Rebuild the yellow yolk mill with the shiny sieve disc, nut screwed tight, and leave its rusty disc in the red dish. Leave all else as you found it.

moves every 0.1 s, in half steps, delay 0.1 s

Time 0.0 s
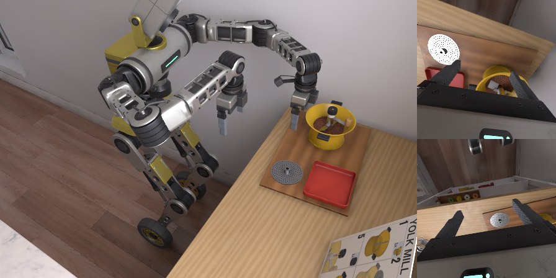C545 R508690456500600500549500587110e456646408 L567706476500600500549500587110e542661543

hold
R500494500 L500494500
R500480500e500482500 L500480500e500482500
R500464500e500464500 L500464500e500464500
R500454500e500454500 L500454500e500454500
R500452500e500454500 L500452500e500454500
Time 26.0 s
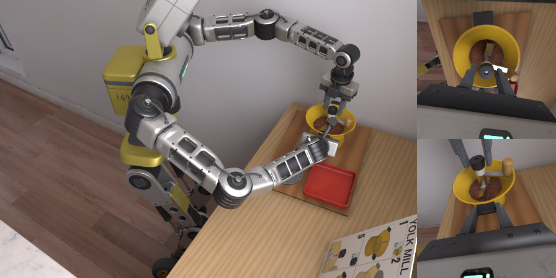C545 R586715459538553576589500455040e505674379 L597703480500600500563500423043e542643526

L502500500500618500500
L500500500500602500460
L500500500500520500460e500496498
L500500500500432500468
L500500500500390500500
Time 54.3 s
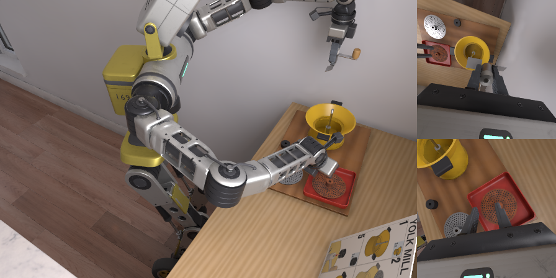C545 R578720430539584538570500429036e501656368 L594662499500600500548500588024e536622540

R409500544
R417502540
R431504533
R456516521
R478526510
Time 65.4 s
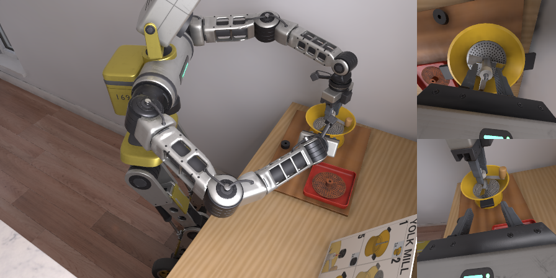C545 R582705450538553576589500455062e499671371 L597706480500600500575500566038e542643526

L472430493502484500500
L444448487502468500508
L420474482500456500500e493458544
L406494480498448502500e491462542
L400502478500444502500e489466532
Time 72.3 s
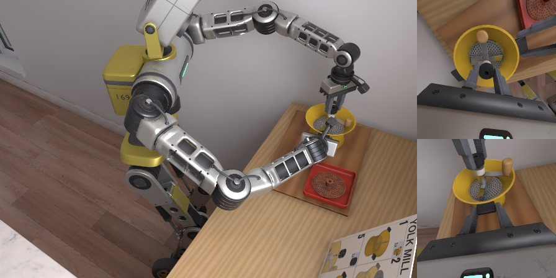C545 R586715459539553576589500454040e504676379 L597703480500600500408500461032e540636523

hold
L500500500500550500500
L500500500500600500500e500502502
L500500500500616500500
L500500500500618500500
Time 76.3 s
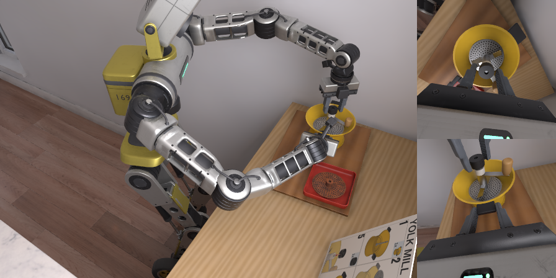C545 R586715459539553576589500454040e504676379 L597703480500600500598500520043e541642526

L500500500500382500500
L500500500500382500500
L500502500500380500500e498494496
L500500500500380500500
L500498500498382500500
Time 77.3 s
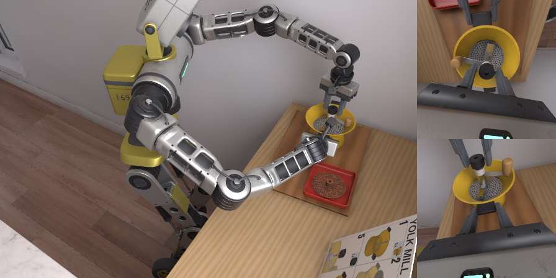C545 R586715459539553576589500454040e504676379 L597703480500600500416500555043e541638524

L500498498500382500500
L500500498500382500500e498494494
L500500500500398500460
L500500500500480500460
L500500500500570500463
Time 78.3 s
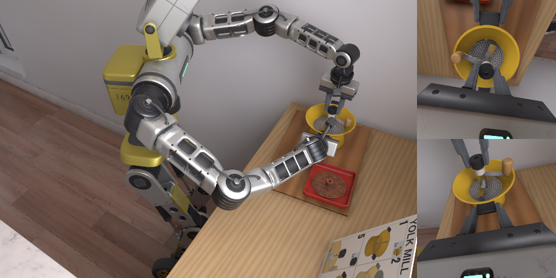C545 R586715459539553576589500454040e504676379 L596703480500600500435500576031e541638525

L502500500500618500500
L502500500500620500500e500504502
L502502500500620500500
L502500500500618500500
L502502500500618500500e500504502
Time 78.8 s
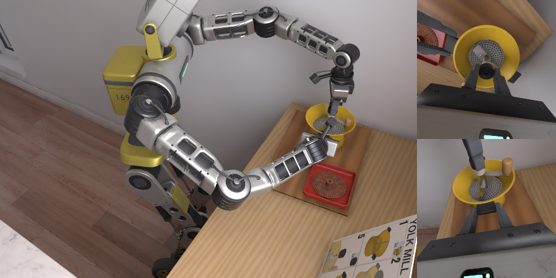C545 R586715459539553575589500454040e504676379 L596703480500600500530500596031e541640525

L502502498500620500500
L500502498500620500500
L500502498500620500500e500504502
L500502498500620500500
L500500498500618500500
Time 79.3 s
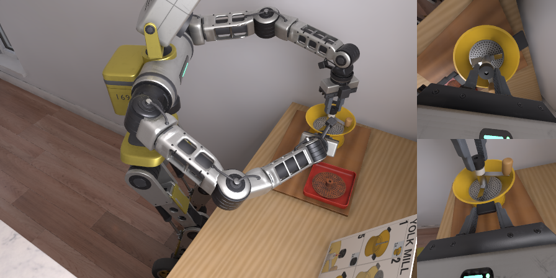C545 R586715459539553575589500454040e504676379 L597703480500600500599500514031e541641526

L500502498500618500500e500502500
L500500498500620500500
L500502498500620500500
L500502498500620500500
L498502498500618500500e502502498
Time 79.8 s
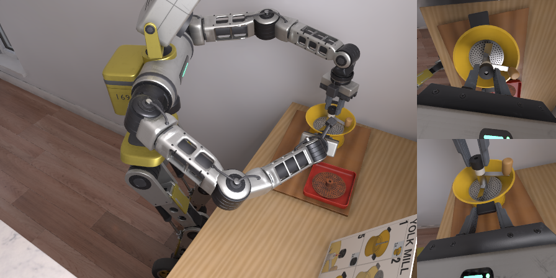C545 R586715459539553575589500454040e504676379 L597703480500600500556500417031e542643526

L498502498500618500500
L498502498500610500500
L498502500500568500500
L498500500500524500500
hold
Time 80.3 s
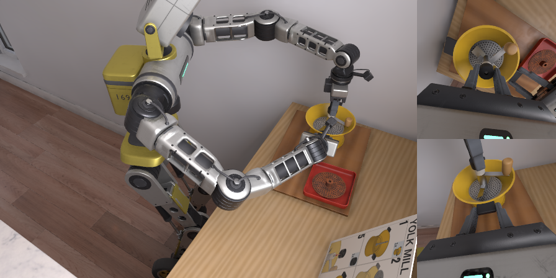C545 R586715459539553576589500454040e504676379 L597703480500600500474500403031e542644527

hold
L498500500500450500511e500494500
L498500500500402500500
L500500500500382500500
L502502500500380500500e498492496
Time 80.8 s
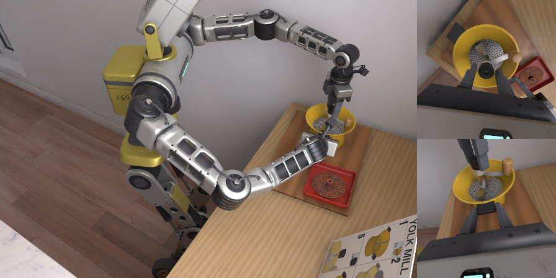C545 R586715459539553576589500454040e504676379 L596703480500600500531500405042e542644527

L502502500500380500500
L500498500500382500500
L498500502500382502500
L500500500500380500500e498492498
L500500500500380500500
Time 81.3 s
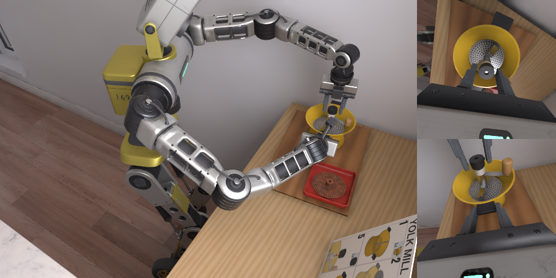C545 R586715459539553576589500454040e504676379 L597704480500600500597500476042e541643526

L500498500500382500500
L500500500500382500500e498492498
L500500500500382500500
L500500500500382500500
L500502500500380500500
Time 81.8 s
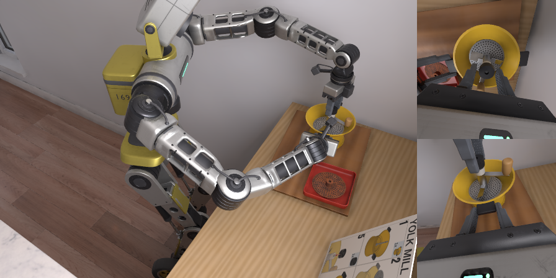C545 R586715459539553576589500454040e504676379 L597703480500600500564500577042e541640526

L500500500500380500500e498492496
L500500500500382500500
L500498500500382500500
L500500500498380500500e500490498
L500500500498380500500
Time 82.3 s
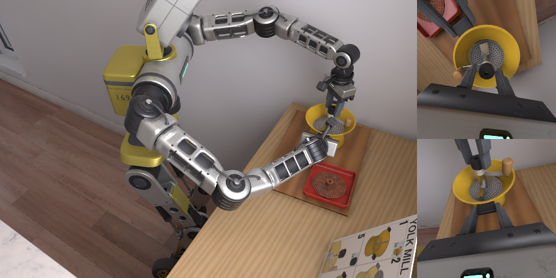C545 R586715459539553576589500454040e504676379 L597704480500600500458500591042e541640525

L500500500500382500500
L500500500500382500500
L500500500500382500500e498490496
L500500500500382500500
L500500498500398500460
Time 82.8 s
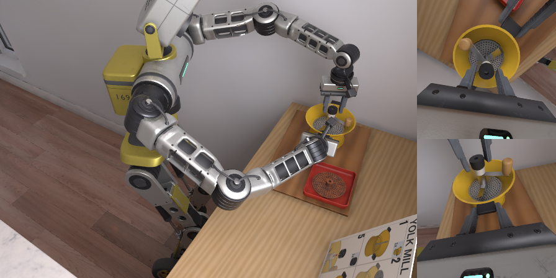C545 R586715459539553576589500454040e504676379 L597704480500600500400500502042e541637524

L500500500500480500460
L500500500500568500466e500502502
L500500500500610500500
L500500500500620500500
L500500500500620500500e500502502
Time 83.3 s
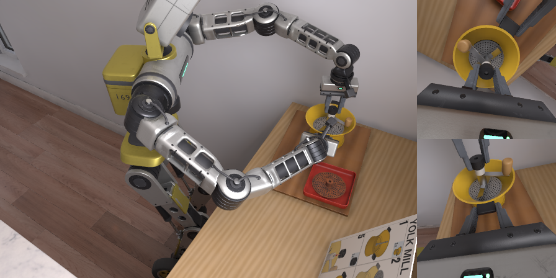C545 R586715459539553576589500454040e504676379 L597704480500600500404500529031e541638524

L500500500500620500500
L502500500500618500500
L502500500500618500500
L502500500500620500500e500506502
L502500500500620500500
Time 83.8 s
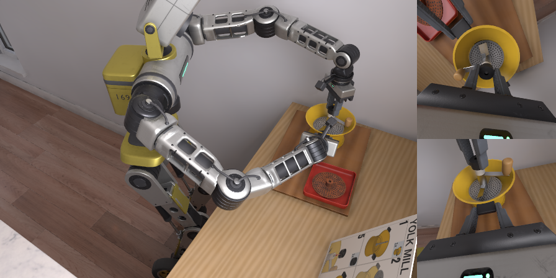C545 R586715459539553575589500454040e504676379 L596704480500600500496500600031e541640525

L502500500500618500500e500502500
L502500500500618500500
L502500498500620500500
L500500498500620500500e500506502
L500500498498618500500
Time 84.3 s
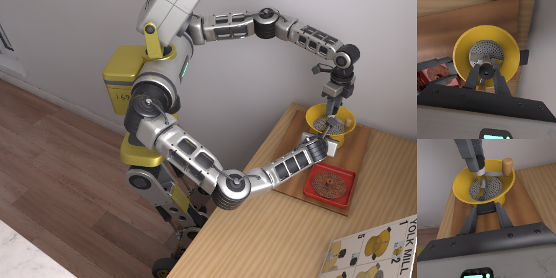C545 R586715459539553576589500454040e504676379 L597704480500600500583500556031e541641526

L500500498498618500500e502502500
L500500498500620500500
L500500498500620500500
L500500498500620500500e500502500
L500500498500618500500
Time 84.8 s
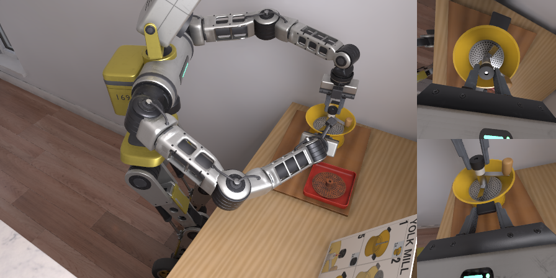C545 R586715459539553575589500454040e504676379 L597704480500600500587500450031e541643526

L498500498500618500500
L498500498500620500500
L498500498500620500500e502500498
L498500498500610500500
L498500500500568500500
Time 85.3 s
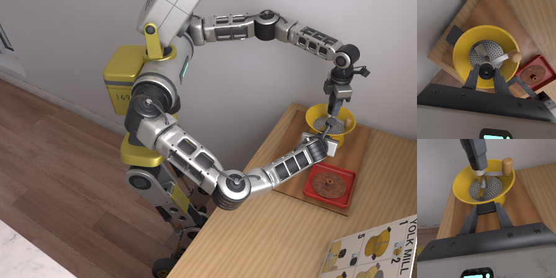C545 R586715459539553576589500454040e504676379 L597704480500600500484500401031e542644526

L498500500500524500500
hold
hold
L498500500500450502511
L498500500500402502500e498494498
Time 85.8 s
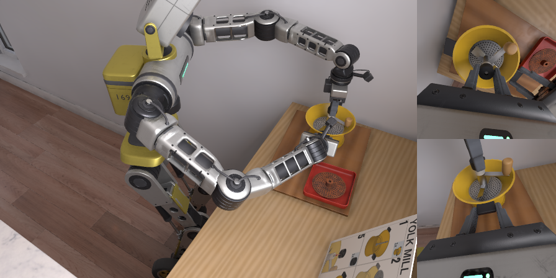C545 R586715459539553576589500454040e504676379 L597704480500600500487500401031e542644526

L498500500500382500500
L502500500500380500500
L502502500500380500500
L500500500500380500500e500492498
L498498500500382500500
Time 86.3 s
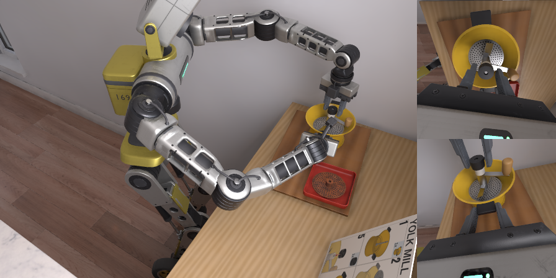C545 R586715459539553576589500454040e504676379 L597704480500600500584500445042e542643526

L500500500500382500500
L500500502500380500500e502494496
L500500502500380502500
L500498500500382500500
L500502498500382500500e500494494
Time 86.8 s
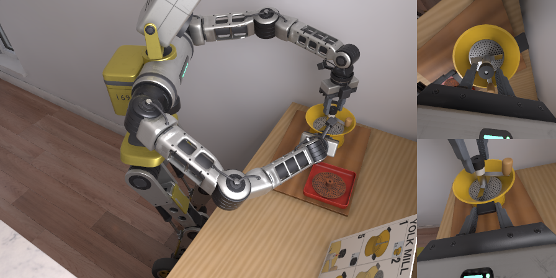C545 R586715459539553576589500454040e504676379 L597704480500600500591500542042e541642526

L500500500500382500500
L500500500500382500500
L500500500500380500500e498492498
L500500500500380500500
L500498500500382500500
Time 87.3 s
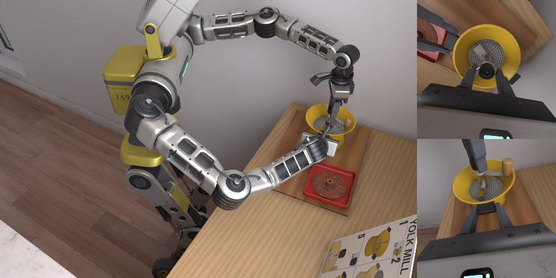C545 R586715459539553576589500454040e504676379 L597704480500600500491500600042e541640525

L500500500498382500500e500492498
L500500500498380500500
L500500500500380500500
L500500500500382500500e498492496
L500500500500382500500
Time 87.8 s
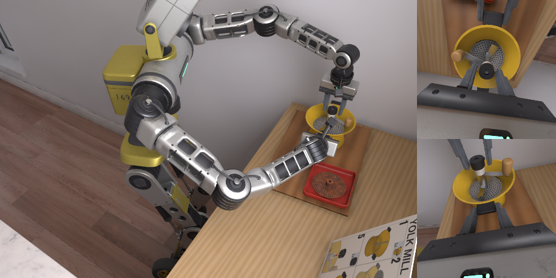C545 R586715459539553576589500454040e504676379 L597704480500600500411500545042e541639525

L500498500500382500500
L500500500500398500460e498492496
L500500500500480500460
L500500500500570500469
L500500500500612500500e502504502
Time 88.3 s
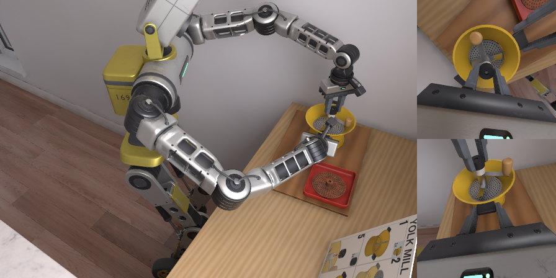C545 R586715459539553576589500454040e504676379 L597704480500600500400500496031e541638524

L500500500500618500500
L500500500500618500500
L500500500500620500500
L500500500500620500500e502504500
L500500500500618500500
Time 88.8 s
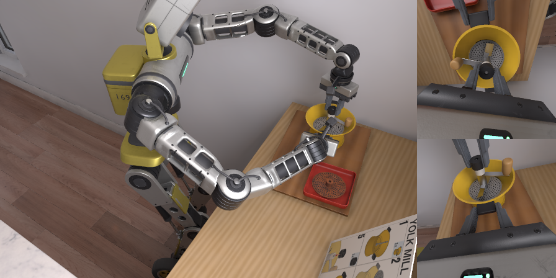C545 R586715459539553576589500454040e504676379 L597704480500600500453500588031e541639525

L500500500500618500500
L500500500500620500500e502506500
L500500500500620500500
L500500500500618500500
L500500500500618500500e500502502
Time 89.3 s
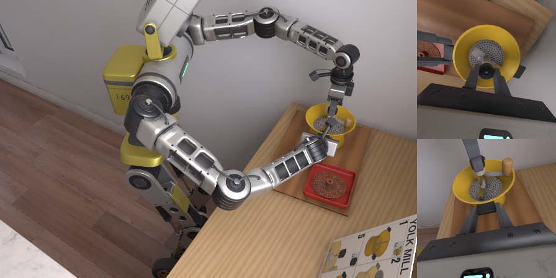C545 R586715459539553576589500454040e504676379 L597704480500600500559500581031e541641526

L500500498500620500500
L500500498500620500500
L500500498500620500500e500504500
L500500500500620500500
L500500500500618500500
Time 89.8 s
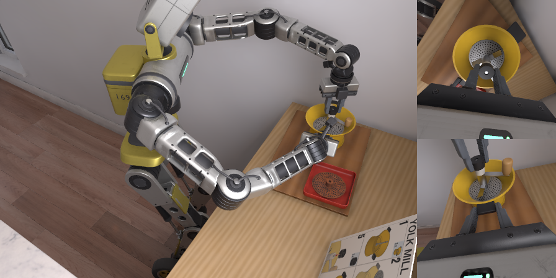C545 R586715459539553576589500454040e504676379 L597704480500600500600500492031e541642526

L500500500500618500500e500502502
L500500498500620500500
L500500498500620500500
L500500500500618500500e500502502
L500500500500618500500
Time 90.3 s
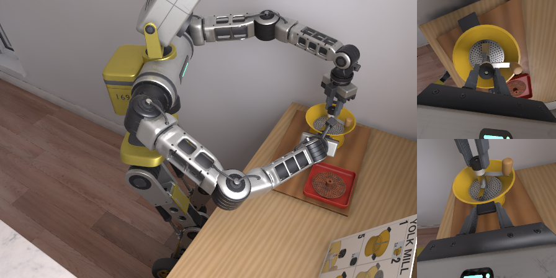C545 R586715459539553576589500454040e504676379 L597704480500600500536500407031e542644526

L500500500500610500500
L500500500500568500500
L500500500500524500500
hold
hold
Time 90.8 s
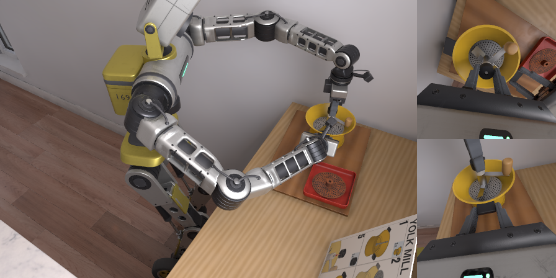C545 R586715459539553576589500454040e504676379 L597704480500600500474500404031e542645527

L500500500500452500511e500494498
L500500500500402500500
L500500500500382500500
L500500500500382500500e500496498
L500500500500382500500
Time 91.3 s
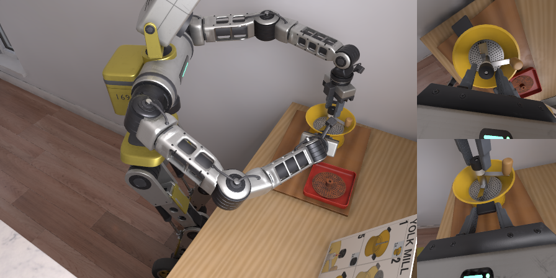C545 R586715459539553576589500454040e504676379 L597704480500600500551500414042e542644526

L500500498500380500500e498494498
L500502500500380500500
L500500500500382500500e498492500
L500500500500382500500
L500500500500380500500
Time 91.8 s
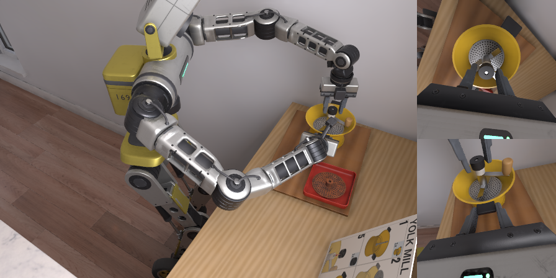C545 R586715459539553576589500454040e504676379 L597704480500600500600500498042e541642526

L500500500500380500500e500496496
L500500500500382500500
L500498500500382500500e498492498
L500500500498382500500
L500500500500380500500e498494498
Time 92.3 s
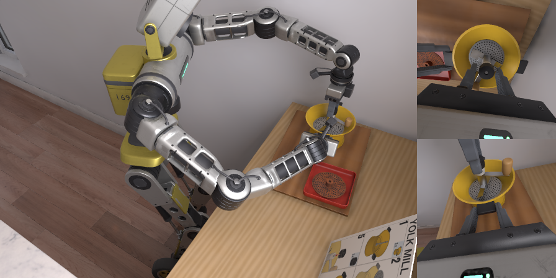C545 R586715459539553576589500454040e504676379 L597704480500600500535500594042e541641526

L500500500500380500500
L500500498500382500500e498490494
L500500500500382500500
L500498500500382500500
L500500502498380500500e500490500
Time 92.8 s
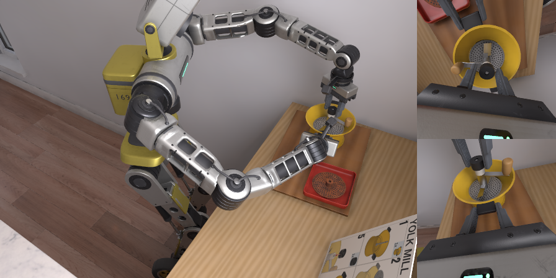C545 R586715459539553576589500454040e504676379 L597704480500600501431500572042e541639524

L500500500498380500500
L500500500500382500500
L500500500500382500500
L500500500500396500460e498492496
L500500500500466500460
